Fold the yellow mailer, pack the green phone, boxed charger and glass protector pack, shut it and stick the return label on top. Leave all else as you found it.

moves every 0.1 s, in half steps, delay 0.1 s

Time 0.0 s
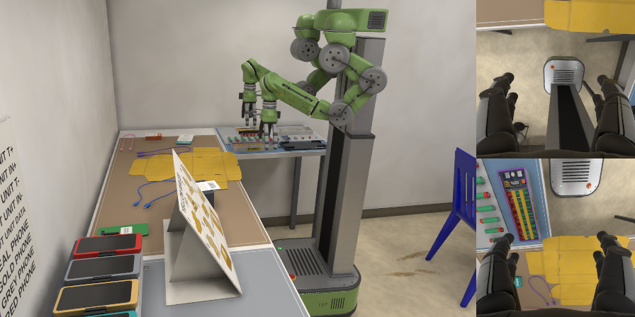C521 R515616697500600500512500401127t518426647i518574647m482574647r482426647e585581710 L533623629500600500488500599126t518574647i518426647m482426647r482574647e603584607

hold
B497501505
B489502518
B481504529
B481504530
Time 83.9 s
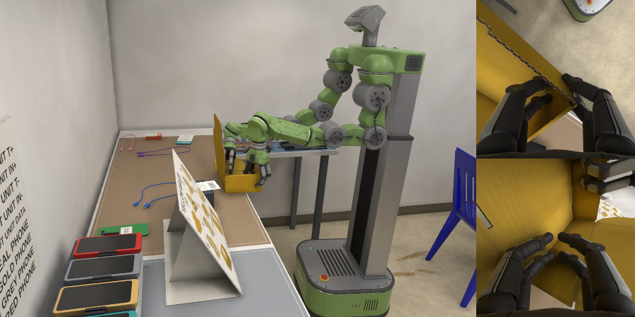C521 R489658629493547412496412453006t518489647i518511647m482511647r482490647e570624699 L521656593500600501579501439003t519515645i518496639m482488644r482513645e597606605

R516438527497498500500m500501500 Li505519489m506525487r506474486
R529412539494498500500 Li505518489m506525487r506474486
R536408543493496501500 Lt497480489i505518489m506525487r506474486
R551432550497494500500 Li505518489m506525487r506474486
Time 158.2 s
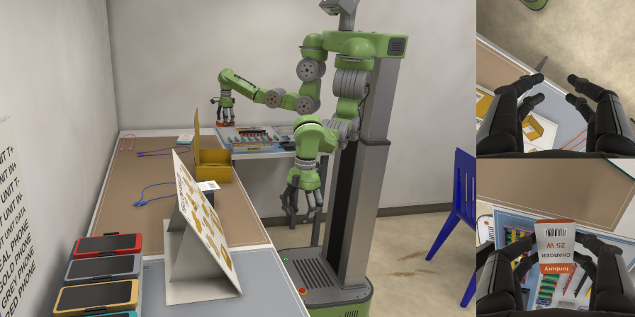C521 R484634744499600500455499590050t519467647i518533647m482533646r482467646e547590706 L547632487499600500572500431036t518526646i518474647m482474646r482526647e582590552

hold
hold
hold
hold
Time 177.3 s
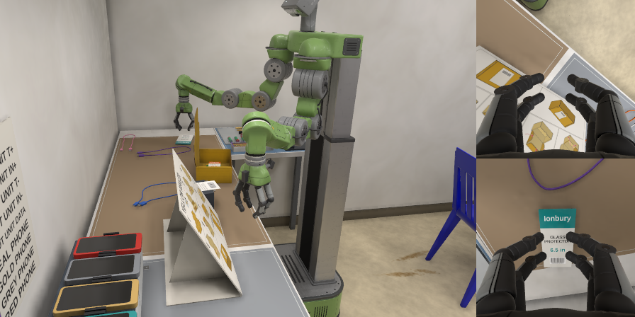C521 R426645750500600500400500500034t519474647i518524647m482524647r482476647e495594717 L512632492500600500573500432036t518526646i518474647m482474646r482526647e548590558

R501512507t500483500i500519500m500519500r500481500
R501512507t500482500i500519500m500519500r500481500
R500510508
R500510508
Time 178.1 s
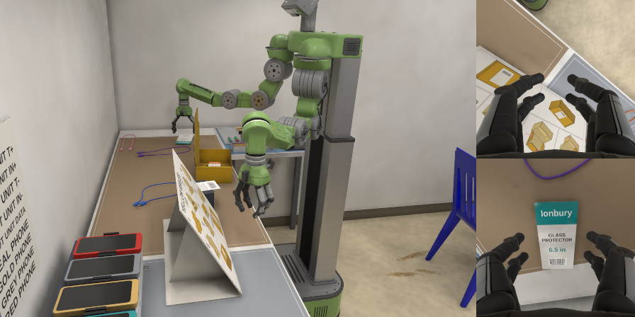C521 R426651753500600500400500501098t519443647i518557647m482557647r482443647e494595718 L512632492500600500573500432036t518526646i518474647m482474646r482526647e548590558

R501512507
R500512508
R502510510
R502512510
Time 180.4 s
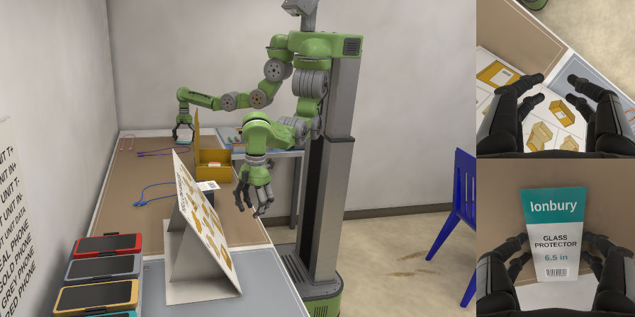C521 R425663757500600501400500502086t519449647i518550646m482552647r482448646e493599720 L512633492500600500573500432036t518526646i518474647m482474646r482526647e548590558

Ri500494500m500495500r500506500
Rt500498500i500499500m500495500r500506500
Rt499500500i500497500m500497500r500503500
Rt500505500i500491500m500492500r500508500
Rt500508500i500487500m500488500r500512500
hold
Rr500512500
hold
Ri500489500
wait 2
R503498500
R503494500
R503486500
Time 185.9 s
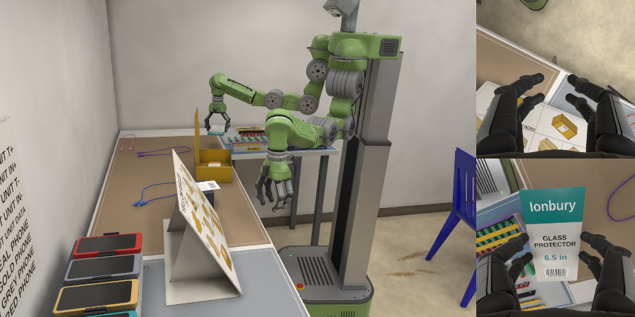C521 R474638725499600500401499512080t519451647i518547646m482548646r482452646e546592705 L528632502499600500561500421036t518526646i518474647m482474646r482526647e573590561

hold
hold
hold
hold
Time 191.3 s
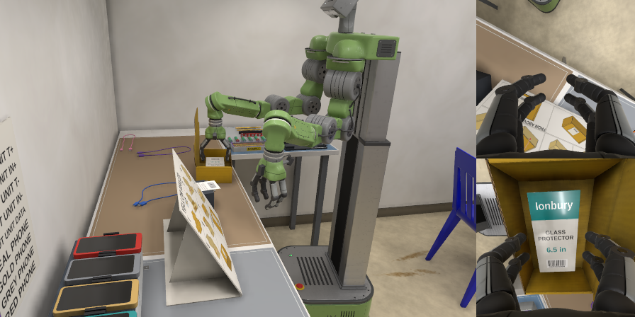C521 R476644638500600499400500496090t519448647i518554646m482553646r482447646e546592670 L522633508493599511559513421027t518522646i518479646m482478646r482521646e573588561

R526434520494484509500i500488500m500488500r500513500 L458498563536506524500t500501501i500497501m500498501r500503501e497500492
R516460530490474513500t500504500i500488500m500488500r500513500 L457496564536506524500e496502493
R507478535489468514500t500503500i500488500m500488500r500512500e517512517 L453490571534506522500e494504497
R503480537489468514500t500504500i500488500m500488500r500512500e511504517 L447482580533506521500e493508504
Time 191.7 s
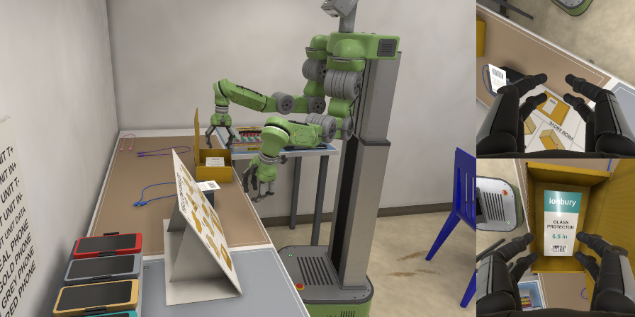C521 R480632642493600493402492483065t519459646i518539646m482539647r482463646e553589674 L514632522479591535552540425028t518522647i518478646m482478646r482522646e573587560

R503482537487468516500t500509500i500488500m500488500r500512500e513500515 L441472585530506521500e490506510
R505486535486466517500t500512500i500490500m500490500r500505500e516502518 L440464590528506520500e489508511
R505484535486466517500t500512500i500495500m500495500r500504500 L440458590527504518500
R505484535486468517500t500501500 L442458591527504518500
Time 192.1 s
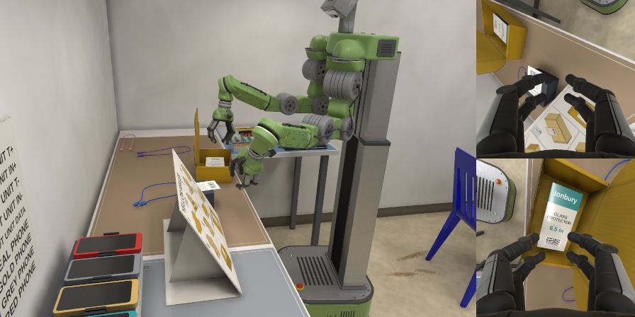C521 R480629648486598484409481464044t518467646i518527647m482526647r482474646e559591680 L503627537471581551544559432029t518523647i518477646m482477646r482523647e571588563

R503484537486468517500t500506499i500488497m500488497r500514497 L440458590526504517500
R502486535486468517500t500502500i500498500m500498500r500501500 L440458590526506517500
R502484535489468517500t500504501r500499501 L439456588526504517500
R502484535489468517500t500503500i500497500m500498500r500502500 L439458588527504518500
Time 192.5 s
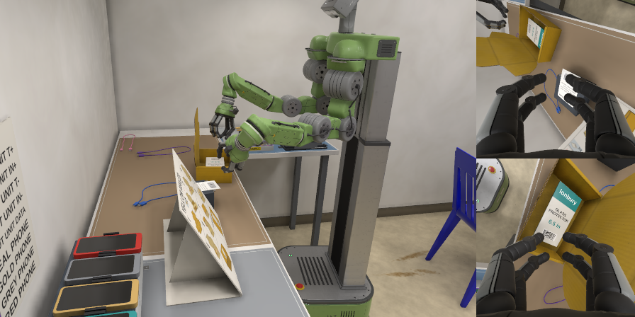C521 R480625655479593469424464445029t518475646i518520646m482520646r482480645e564595686 L489618558464565567533576444029t518523647i518477646m482477646r482523647e569588566

R502484535487468516500t500511496i500484494m500484494r500516494 L439458591528504517500
R503486534487468516500t500501500i500502501m500502501r500499501 L440460590528502514500
R502484535487468516500i500507502m500507502r500493502 L446464578530500504500
R502486535487466516500 L453470563532498493500
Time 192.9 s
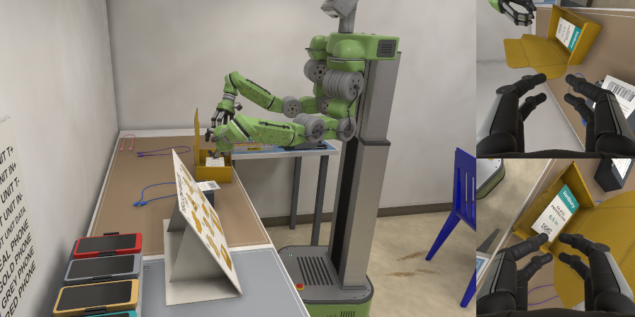C521 R480622662476587456444451433020t518480645i518515645m482515645r482484645e566597690 L476609576460547579525588459029t518523647i518477646m482477646r482523647e565590569

R502484535486466517500 L464480546534494483500
R500484534485468516500e496498513 L473488530531492477500e476502496
R493482533480476509500 L482492521531494474500
R486480531473484502500e480486514 L483490520529494473500e477504495
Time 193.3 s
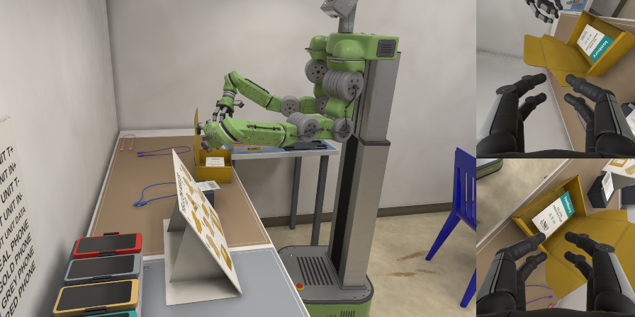C521 R480619667478580444464440429030t518477647i518522647m482523647r482477647e566598695 L469606584463535586536591478029t518523647i518477646m482477646r482523647e559589570

R479480524469496492500 L482492519528494474500e479508496
R476482519469506483500 L482494519527494473500e480508497
R475482514469512481500 L483494520529494473500e482512499
R475484512469514481500 L483494520529494473500e484512502
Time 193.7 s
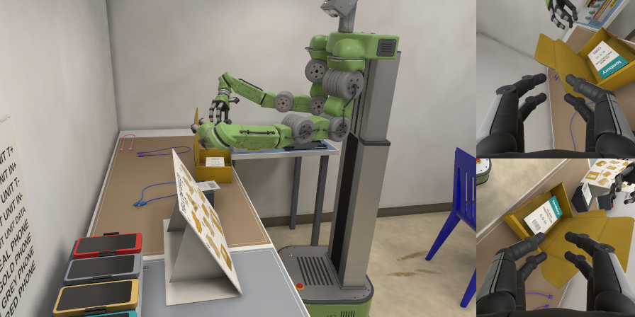C521 R476615672484566427462427443030t518477647i518522647m482523647r482477647e559593700 L465604589466524591556583500029t518523647i518477646m482477646r482523647e555590569

R476484510470514479500 L485492519528494474500e486508500
R476484510470514479500 L485490519528494474500e487510502
R476486510470514479500e483496511 L485494519528494471500e489516503
R476486510469514481500 L483494520528494471500
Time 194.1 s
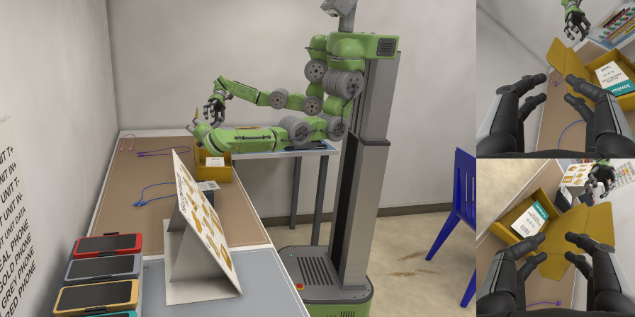C521 R471612674485553417448424461030t518477647i518522647m482523647r482477647e553590704 L461602592465513593568571516029t518523647i518477646m482477646r482523647e552592569

R476482510470514482500 L483492520528494474500
R477484509472514480500 L485494519527494476500
R477484509470514479500 L492496511518496484500
R477484509469514481500 L499496504
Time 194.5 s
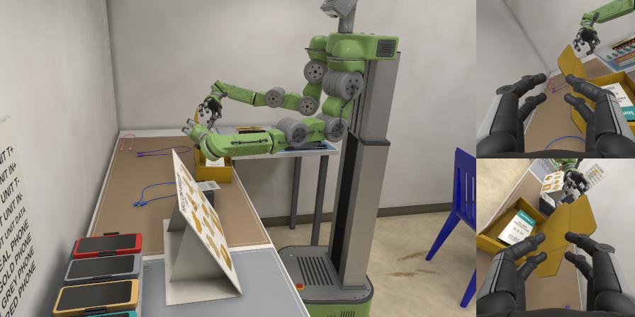C521 R465608676483535408433427485030t518477647i518522647m482523647r482477647e549589708 L457601596463501593581550532029t518523647i518477646m482477646r482523647e551594571

R477486509469514481500
R477486509472514480500
R477484509470514479500
R477484509469514481500
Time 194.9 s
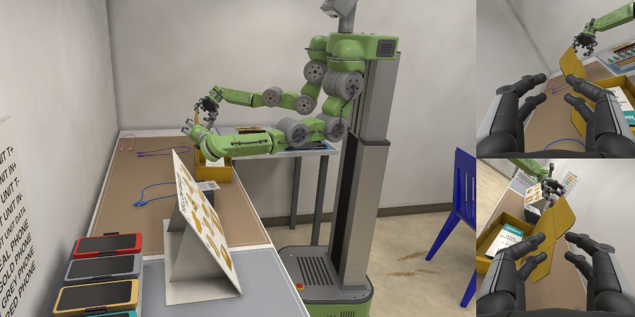C521 R459604678478517404423437507030t518477647i518522647m482523647r482477647e546589710 L457601597463500593581549533029t518523647i518477646m482477646r482523647e551594571

R477484509469514481500
R479486507473514482500
R487490504481510487500
R499496501493504496500
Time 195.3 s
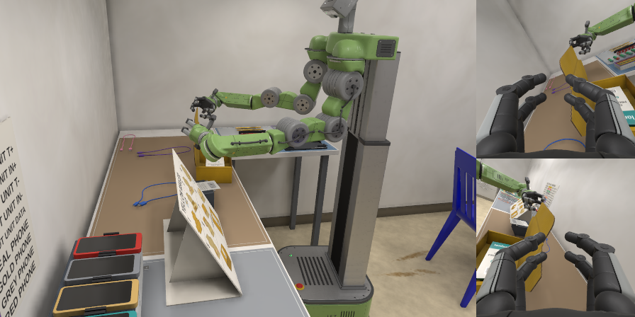C521 R454601679470501405417451526030t518477647i518522647m482523647r482477647e545590711 L457601597463500593581549533029t518523647i518477646m482477646r482523647e551594571

R503498500
hold
R503498497500498500500t500502500i500499500m500498500r500502500 L503498503500502497500t500498500i500502500m500502500r500498500
R503498486498492490500t500504499i500494499m500494499r500506499e483500500 L500498514503508489500t500496499i500505499m500504499r500495499e484498499
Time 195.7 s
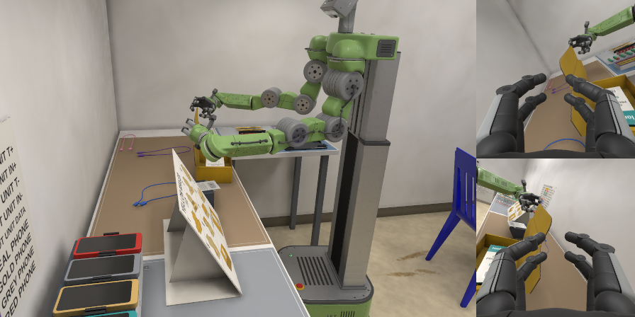C521 R454601679469500405417452527030t519477647i518522647m482523647r482477647e545590711 L457601597463500593581549533029t518523647i518477646m482477646r482523647e551594571

R501498476496486479500t500502500i500499500m500498500r500502500 L499500527507514479500t500499500i500501500m500502500r500498500
R500498469495482473500 L499500533508518472500
R500496469495480473500t500502500i500499500m500499500r500501500 L498498534508520472500t500498500i500501500m500501500r500498500
R501498467494478472500t500503499i500495499m500495499r500505499 L498498534507520473500t500496499i500504499m500503499r500496499
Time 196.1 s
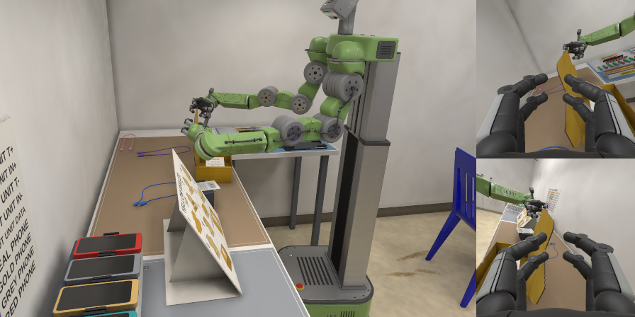C521 R454601674479501402408465519025t518480647i518520646m482520646r482480646e540589711 L457601602472501596590534526025t518521647i518479646m482479646r482520646e546593571

R502498466495480470500t500510497i500485495m500485495r500515495 L499500535507518473500t500489496i500515495m500514495r500486495
R502496460497480472500t500501500i500498500m500498500r500502500 L499498541505518472500t500499500i500501500m500501500r500499500
R504498456500482472500t500507498i500491497m500491497r500509497 L499498547505518472500t500494498i500508497m500508497r500491497
R504498450500482472500t500496502i500507503m500507503r500493503 L499496550503520472500t500505502i500494503m500495503r500506503
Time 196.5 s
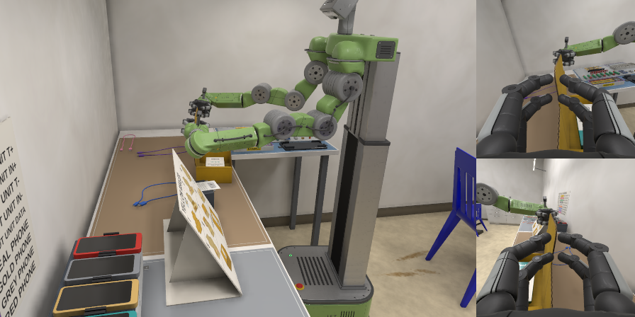C521 R454601667494500400401485506011t518485645i518512645m482512645r482488644e532585710 L456601610486500599598514514011t518514645i518487644m482486644r482513645e539588572

R502500452501482473500 L499498547503518475500r500505502
R503498469500488483500e473486490 L500498531500512483500e482542513
Le497550506
Re501540499
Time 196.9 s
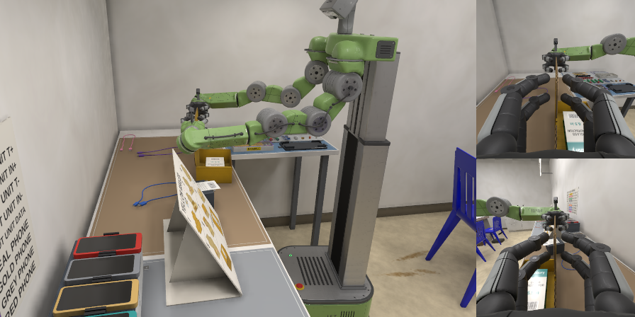C521 R454601659504500400400500496019t519483647i518517647m482516647r482483647e525582706 L455601617496500600600499504018t518518646i518483646m482483646r482517646e532587575

Rt500503500i500497500m500497500r500503500e501542499 L504496499501498501500t500498500i500503500m500503500r500498500
Rt500505500i500495500m500494500r500505500 Lt500495500i500505500m500505500r500495500
Rt500505500i500494500r500505500 L503498500i500505500
Rt500505500i500494500m500494500r500505500 Lt500495500i500505500m500505500r500495500
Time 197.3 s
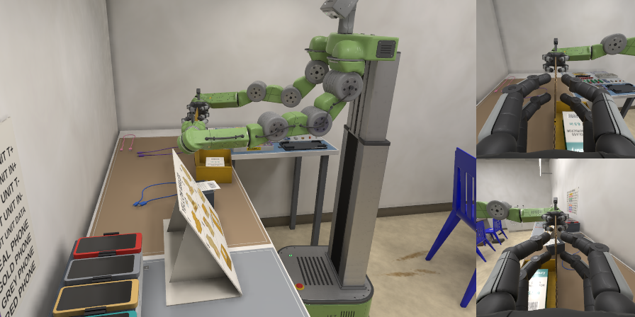C521 R454601659504500400400501496015t519485647i518516647m482515647r482485647e526582706 L456601618496500600600499504015t518516646i518485647m482485647r482516646e533590575

Rt500505500i500494500m500494500r500506500 Lt500495500i500505500m500505500r500495500
Rt500505500i500494500m500494500r500506500 Lt500495500i500505500m500505500r500495500
Rt500505500i500494500m500494500r500506500 Lt500495500i500505500m500505500r500495500
Rt500501499i500498499m500497499r500502499 Lt500495500i500505500m500505500r500495500
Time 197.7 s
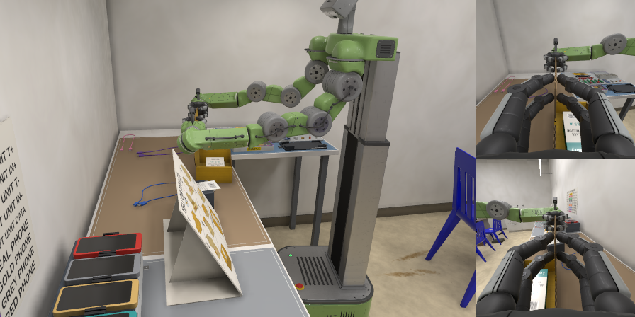C521 R454601659504500400400501496001t519492647i518509647m482508647r482491647e526582706 L456601618496500600600499504002t518509647i518491647m482491647r482509647e533591575

Rt500510495i500485492m500484492r500515492 Lt500496498i500507497m500506497r500494497
Rt500519489i500472483m500472482r500528483 Lt500487493i500520489m500520489r500481490
Rt500524485i500466476m500465475r500535476 Lt500479487i500532479m500531480r500470480
Ri500467478m500466477r500534477 Lt500476485i500534476m500534477r500466477
